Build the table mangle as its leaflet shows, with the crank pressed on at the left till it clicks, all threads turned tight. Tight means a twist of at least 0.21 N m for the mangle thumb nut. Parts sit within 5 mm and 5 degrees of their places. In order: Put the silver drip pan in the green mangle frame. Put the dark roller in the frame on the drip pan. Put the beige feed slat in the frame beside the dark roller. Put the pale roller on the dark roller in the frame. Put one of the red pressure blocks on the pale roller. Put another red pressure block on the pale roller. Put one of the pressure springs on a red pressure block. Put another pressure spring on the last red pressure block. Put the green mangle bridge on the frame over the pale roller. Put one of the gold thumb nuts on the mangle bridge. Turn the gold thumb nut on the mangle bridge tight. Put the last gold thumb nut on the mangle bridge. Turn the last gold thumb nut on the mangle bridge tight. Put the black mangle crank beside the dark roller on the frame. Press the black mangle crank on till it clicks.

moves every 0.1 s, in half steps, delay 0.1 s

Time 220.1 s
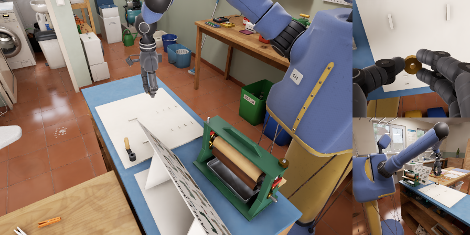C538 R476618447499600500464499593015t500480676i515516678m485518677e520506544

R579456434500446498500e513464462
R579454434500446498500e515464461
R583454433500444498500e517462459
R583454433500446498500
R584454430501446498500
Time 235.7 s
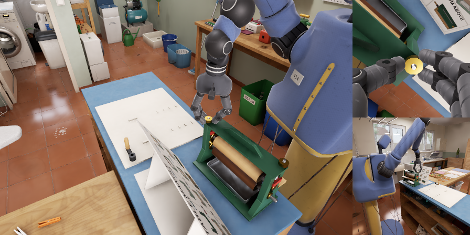C538 R529619403500600500407500536017t500480676i515519678m485521678e539476499

R502498500500600502500t500518492i500486495m500485495e477520508
R502496500500600502500
R502496500500600502500e479518507
R502498500500600500500m500486495
R502498501500600500500e478520509
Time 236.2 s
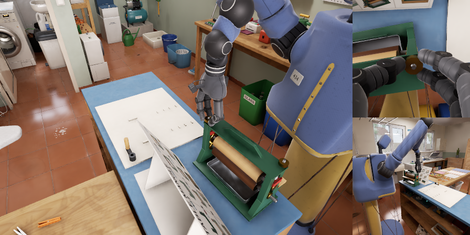C538 R529619402500600500472500596015t500481676i515519677m485519677e534481501

R502496501500600502500
R504496501500600502500
R504496501500602502500e480522509
R504496501500602500500
R506496501500600502500e483518506
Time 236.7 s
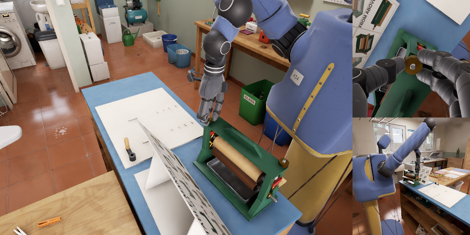C538 R528619403500600500551500586015t500480676i515518677m485519677e528486504

R506498501500600502500
R506496501500600502500e483518506
R506496501500600500500
R506498501500600500500e483518506
R506496499500600500500
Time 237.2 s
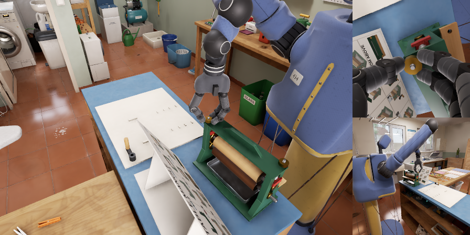C538 R528619403500600500600500502015t500480676i515517677m485518677e524491506

R508496498500600502500e484518504
R508496498500600502500e485520506
R508496498500600502500e483520506
R508496498498600500500e483520506
R507496496498600500500e485518506
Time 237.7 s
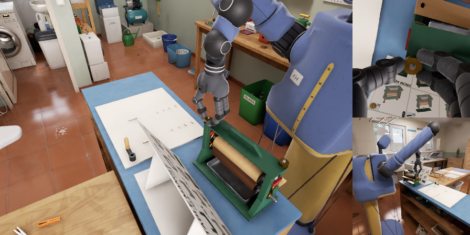C538 R529619404500600500563500422015t500480676i515517677m485518677e520496506

R507496496500600500500e484520504
R507496496500600500500e486520501
R507496496500600502500e486520501
R507496494500600502500e486518501
R505496495498590500500e486518503
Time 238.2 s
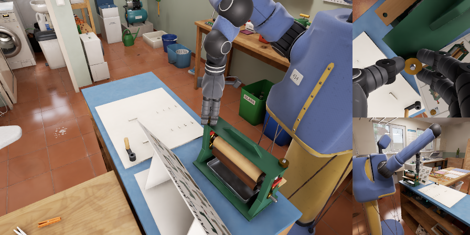C538 R529619404500600500476500403015t500480676i515517677m485519677e517500507

R505496497498560500500
R505496497500530500500
hold
hold
Rt500518492i500490496m500488496
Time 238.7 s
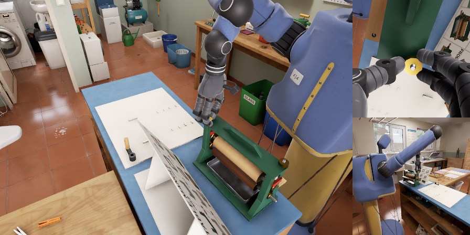C538 R529620403500600500434500425015t500480676i515517677m485519677e515502507

R503494497t500508497i500495498m500495498
R503494497500496500500t500499500i500501500m500501500
R503496497500490500500t500498500i500501500m500501500
R503496497500468500500t500497500i500502500m500502500
R503496497500442500500t500497500i500503500m500503500e507492502
R502496500500420500500t500495500i500506500m500505500
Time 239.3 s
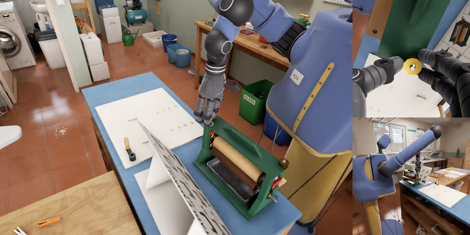C538 R529619403500600500447500415021t500477677i515520678m485522678e515502507

R502498500500408500500m500505500e513486501
R500498500502402500500m500503500
R500498500502400500500m500501500e512486499
R501498498500398500500
R502498500500400500500i500501500e511486502
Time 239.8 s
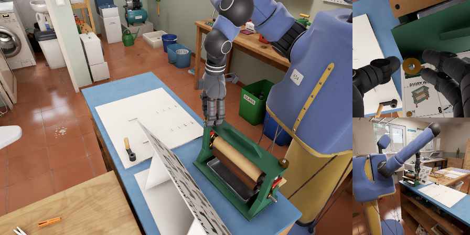C538 R529619403500600500529500404031t500472677i515525678m485526678e518498507

R502498500502400500500
R501498498502400500500e514484497
R501498498501400498500
R501496498500400498500e514484499
R501498498500400500500
